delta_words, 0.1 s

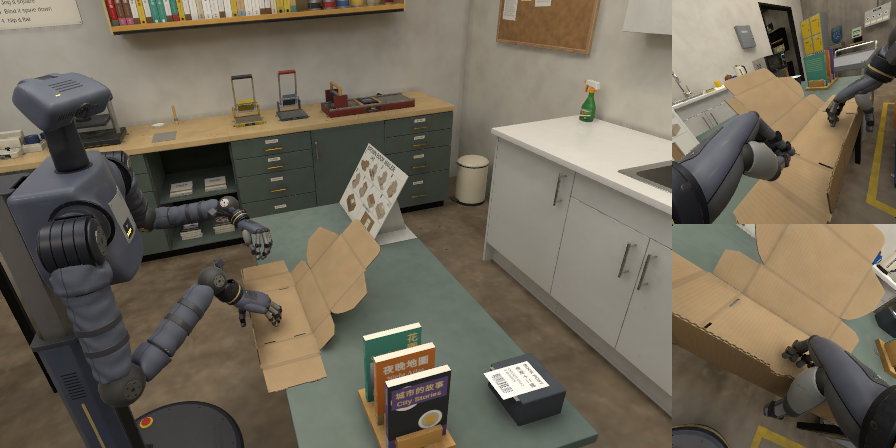R -281 845 1007, -6 99 11, 96 3 28, 77, tips 16 2 125, 21 93 126, 4 96 124, -13 91 122, -28 93 108. L -304 761 1231, 16 84 -53, -86 38 34, 0, tips 12 -44 121, 23 -48 125, 3 -51 126, -12 -50 121, -28 -53 109. Base. Camera 1664, -3 47 88, 100 6 0

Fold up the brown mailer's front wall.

R left 1 down 12 near 2 tipnear 1 tipleft 2 close 1t500501501i500500500m500498501r500500500l500500500 L left 18 down 7 away 15 tipnear 5 ccw 7 tipleft 4t501502501i500498500m500501499r500500500l500500500 B500500500
